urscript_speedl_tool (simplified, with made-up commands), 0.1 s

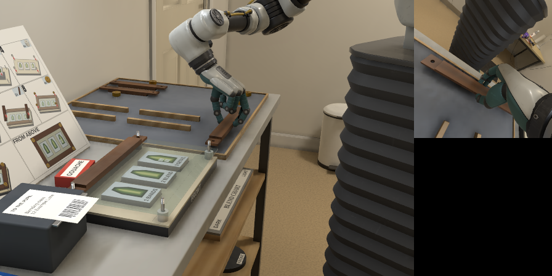R 65 396 1189, 0 100 1, 96 0 -29, 25, tips 15 28 124, 24 68 125, 6 68 125, -10 40 58, -21 40 52. Base. Camera 434, 1 35 94, 100 -3 0

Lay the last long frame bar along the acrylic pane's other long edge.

speedl(in_tool([-0.007, -0.001, -0.164, 0.00, 0.00, 0.04]), a=5)
rq_move(228)
set_thumb([0.000, 0.000, 0.000])
set_index([0.000, 0.000, 0.000])
set_middle([0.000, 0.000, 0.000])
set_ring([0.000, 0.000, 0.000])
set_little([0.000, 0.000, 0.000])
set_base([0.000, 0.000, 0.00])
